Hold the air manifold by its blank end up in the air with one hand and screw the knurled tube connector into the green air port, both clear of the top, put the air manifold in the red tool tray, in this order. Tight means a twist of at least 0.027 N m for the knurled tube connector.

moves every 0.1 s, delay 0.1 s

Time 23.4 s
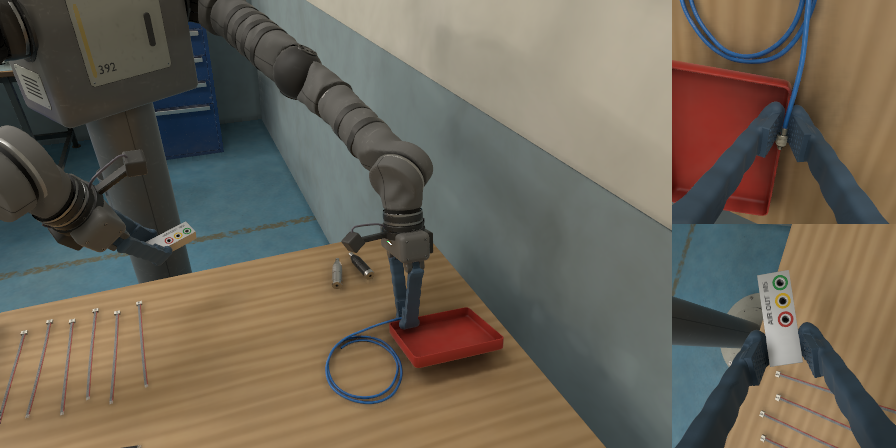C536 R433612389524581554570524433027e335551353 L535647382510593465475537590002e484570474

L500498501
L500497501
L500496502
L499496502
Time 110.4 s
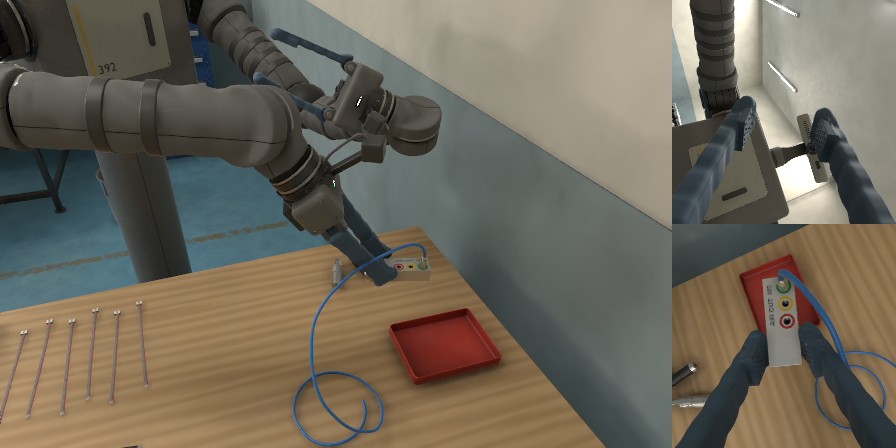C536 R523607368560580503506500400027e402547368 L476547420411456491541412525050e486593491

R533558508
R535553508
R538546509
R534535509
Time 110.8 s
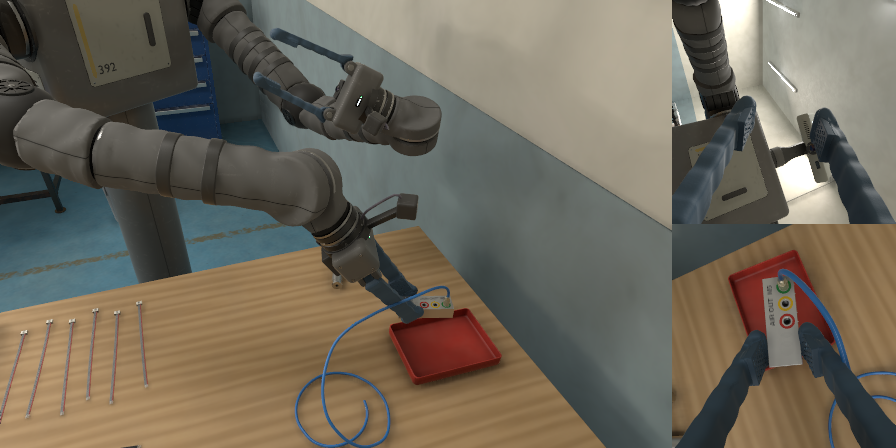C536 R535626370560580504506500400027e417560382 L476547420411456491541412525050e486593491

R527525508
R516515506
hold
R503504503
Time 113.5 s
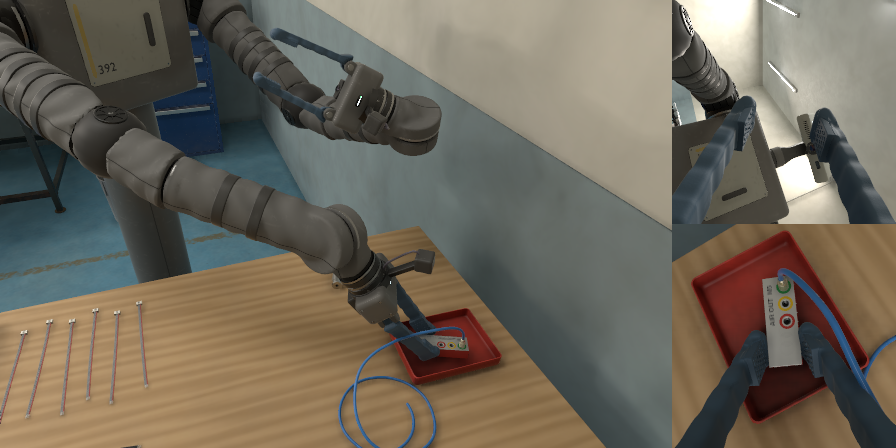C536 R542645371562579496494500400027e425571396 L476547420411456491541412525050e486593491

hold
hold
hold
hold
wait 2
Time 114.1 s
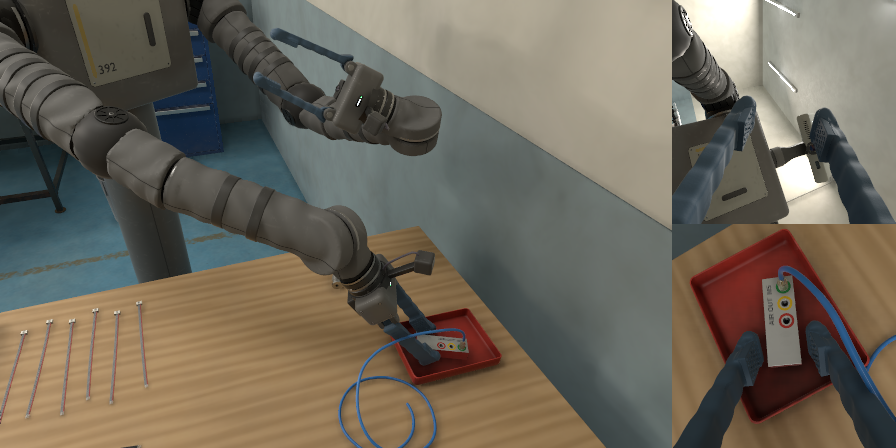C536 R542646371562579496494500400040e425571396 L476547420411456491541412525050e486593491

R499498500
R497495500
R495487500
R491478500
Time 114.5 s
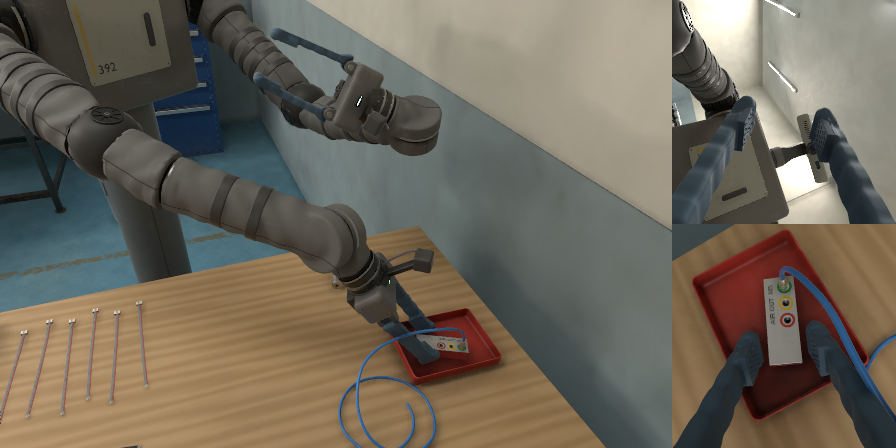C536 R541644371562579496494500400040e423570393 L477547420411456491541412525050e486593491

R489467501
R488458501
R491450502
R495443502
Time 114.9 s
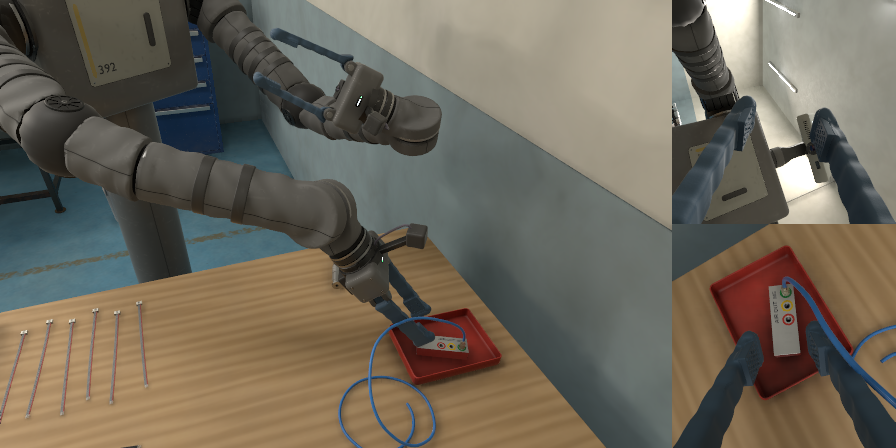C536 R538630371562578496494499400040e416560381 L477547420411456491541412525050e486593491

R499440502
R501439501
R503448502
R503460501
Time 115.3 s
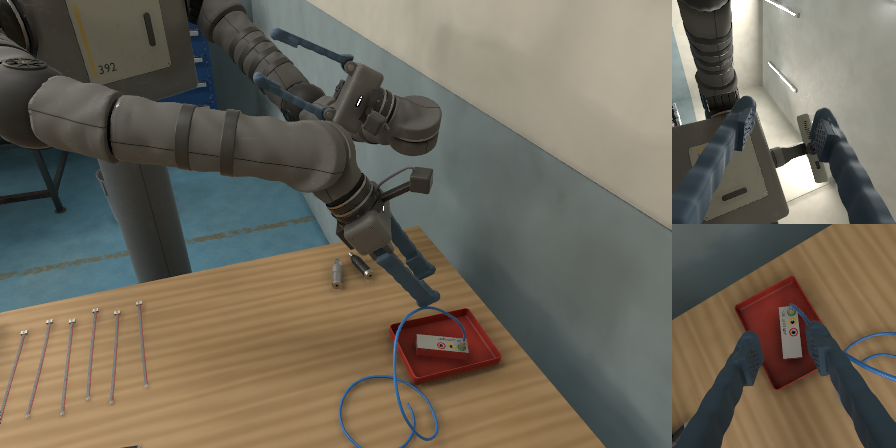C536 R538609372562578496494500400040e414547378 L476547420411456491541412525050e486593491

R502476501
R501488500
hold
hold
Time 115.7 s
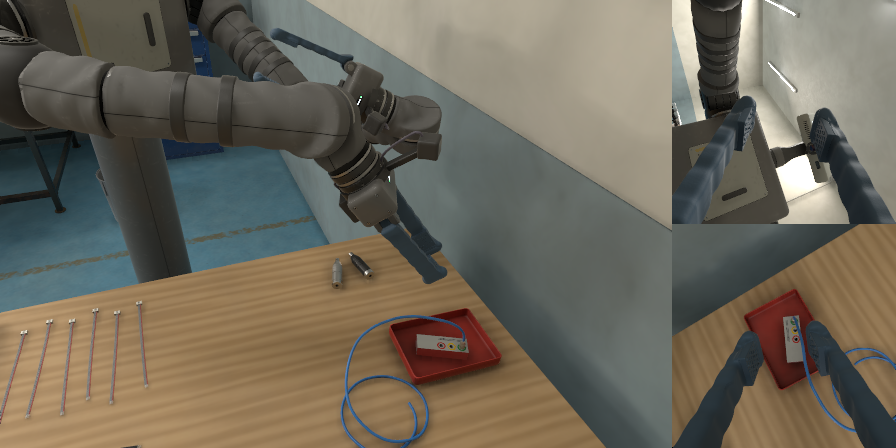C536 R538603372562579496494500400040e415544378 L476547420411456491541412525050e486593491

hold
hold
hold
hold
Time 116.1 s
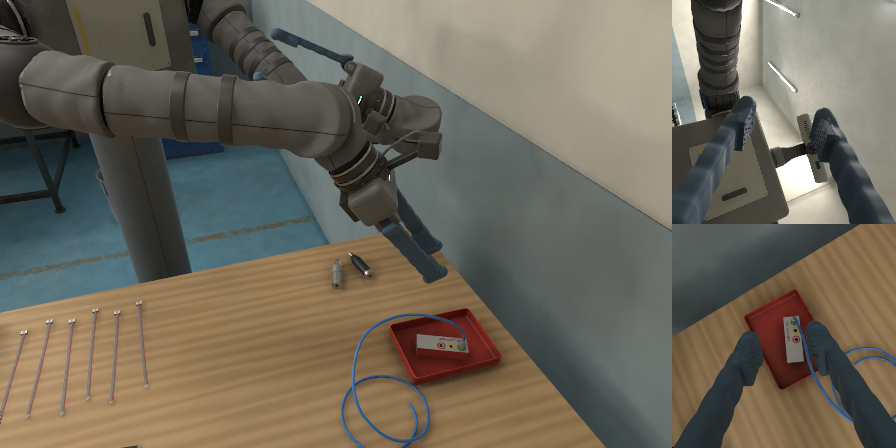C536 R538603372562579496494500400040e415544378 L476547420411456491541412525050e486593491

hold
hold
hold
hold
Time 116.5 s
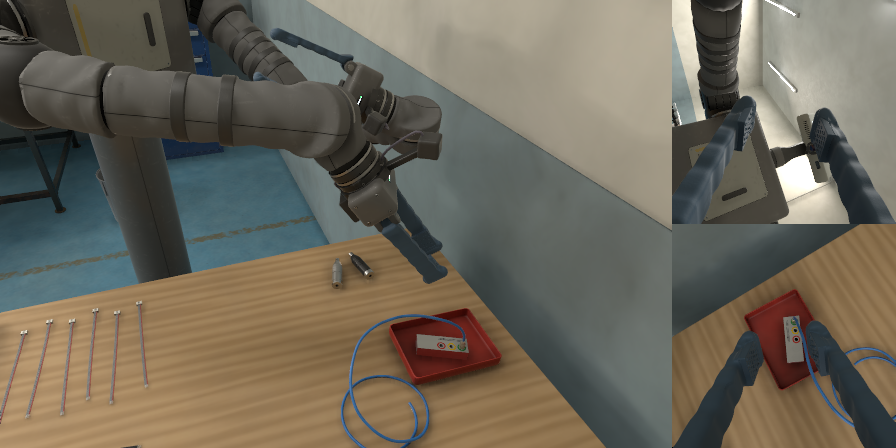C536 R538603372562579496494500400040e415544378 L476547420411456491541412525050e486593491

hold
hold
hold
hold
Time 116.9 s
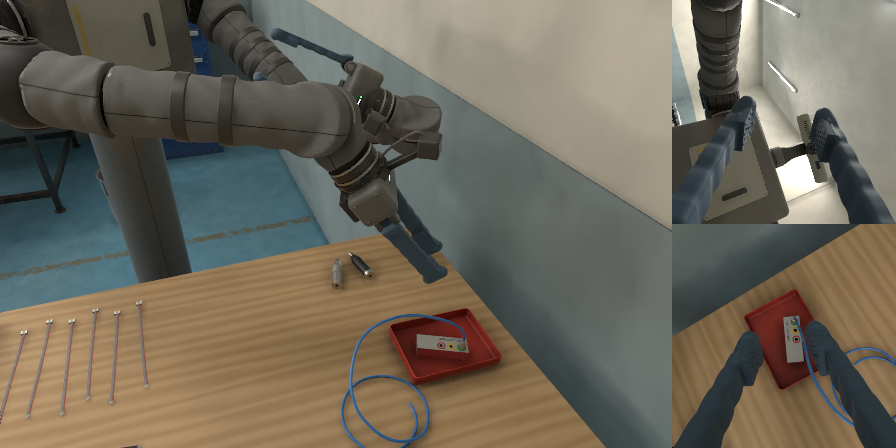C536 R538603372562579496494500400040e415544378 L476547420411456491541412525050e486593491

hold
hold
hold
hold
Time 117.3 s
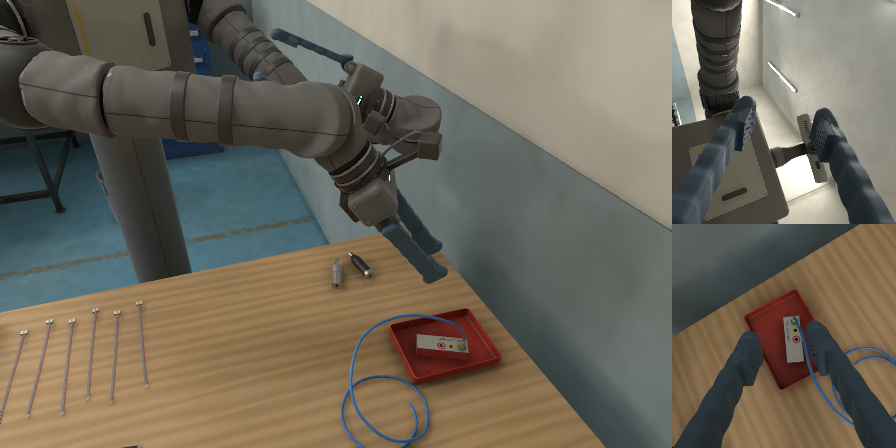C536 R538603372562579496494500400040e415544378 L476547420411456491541412525050e486593491

done
